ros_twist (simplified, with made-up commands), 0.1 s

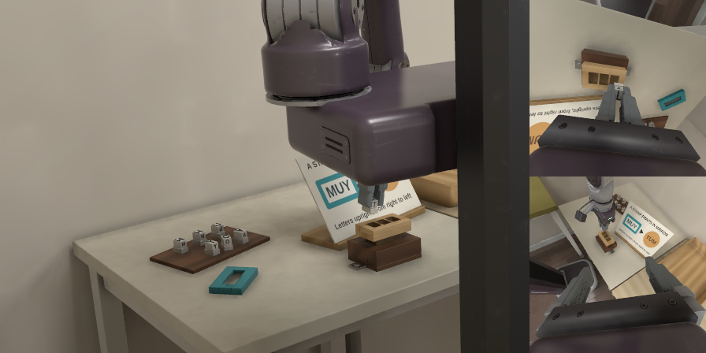R 306 -301 315, 36 64 -68, 93 -27 24, 94. L 373 -35 117, 5 14 -99, -20 97 13, 14. Base. Camera -917 615 578, 91 -32 -27, -36 -93 -8

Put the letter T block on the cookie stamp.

right_twist: {linear: {x: 0.000, y: 0.000, z: 0.000}, angular: {x: 0.00, y: 0.00, z: 0.00}}
right_gripper: {position: 0.094}
left_twist: {linear: {x: 0.007, y: -0.021, z: -0.019}, angular: {x: -0.08, y: 0.02, z: -0.08}}
left_gripper: {position: 0.000}
cmd_vel: {linear: {x: 0.000, y: 0.000}, angular: {z: 0.00}}
